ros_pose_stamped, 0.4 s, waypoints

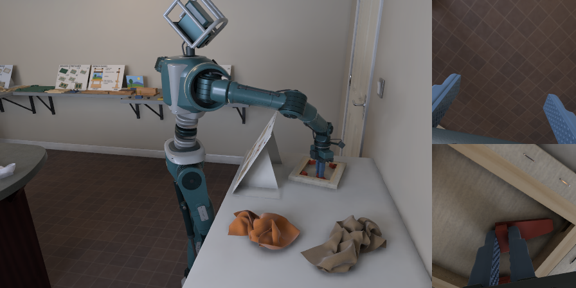R 530 -261 18, 0 -1 -100, 1 -100 1, 12. L 179 694 112, -1 0 -100, 0 100 0, 94. Base. Camera -227 -1376 649, 23 91 -35, 97 -26 -3
right_pose: {position: {x: 0.5302, y: -0.2613, z: 0.0180}, orientation: {x: 1.000, y: 0.003, z: 0.001, w: 0.003}}
right_gripper: {position: 0.0119}
left_pose: {position: {x: 0.1794, y: 0.6940, z: 0.1119}, orientation: {x: 0.001, y: -1.000, z: -0.001, w: 0.006}}
left_gripper: {position: 0.0942}
base: {forward: 0.0000, left: 0.0000, turn_left: 0.000}

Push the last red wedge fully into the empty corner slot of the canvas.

right_pose: {position: {x: 0.5299, y: -0.2668, z: 0.0242}, orientation: {x: 1.000, y: 0.003, z: 0.000, w: 0.003}}
right_gripper: {position: 0.0109}
left_pose: {position: {x: 0.1798, y: 0.6937, z: 0.1121}, orientation: {x: 0.001, y: -1.000, z: -0.001, w: 0.006}}
